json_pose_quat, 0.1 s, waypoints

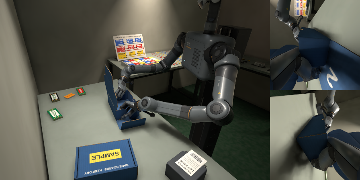R 587 -140 26, 61 18 -78, -9 98 16, 8, tips 15 36 122, 25 60 123, 6 61 124, -14 63 121. L 567 77 22, 70 0 -72, -9 99 -9, 0, tips 17 -34 122, 24 -48 123, 6 -47 125, -12 -46 120. Base. Camera 665 914 644, -18 -87 -46, -98 19 3
{"right": {"position": [0.587, -0.140, 0.026], "rotation": [0.323, -0.016, 0.942, 0.089], "gripper": 0.008, "thumb": [0.015, 0.036, 0.122], "index": [0.025, 0.060, 0.123], "middle": [0.006, 0.061, 0.124], "ring": [-0.014, 0.063, 0.121]}, "left": {"position": [0.567, 0.077, 0.022], "rotation": [0.374, -0.058, 0.925, -0.026], "gripper": 0.000, "thumb": [0.017, -0.034, 0.122], "index": [0.024, -0.048, 0.123], "middle": [0.006, -0.047, 0.125], "ring": [-0.012, -0.046, 0.120]}, "base": [0.000, 0.000, 0.000]}

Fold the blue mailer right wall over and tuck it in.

{"right": {"position": [0.588, -0.142, 0.002], "rotation": [0.333, -0.023, 0.938, 0.092], "gripper": 0.000, "thumb": [0.018, 0.040, 0.121], "index": [0.025, 0.061, 0.123], "middle": [0.006, 0.060, 0.123], "ring": [-0.014, 0.062, 0.120]}, "left": {"position": [0.570, 0.075, 0.018], "rotation": [0.378, -0.054, 0.924, -0.031], "thumb": [0.021, -0.067, 0.106], "index": [0.022, -0.025, 0.108], "middle": [0.006, -0.039, 0.120], "ring": [-0.013, -0.043, 0.119]}}
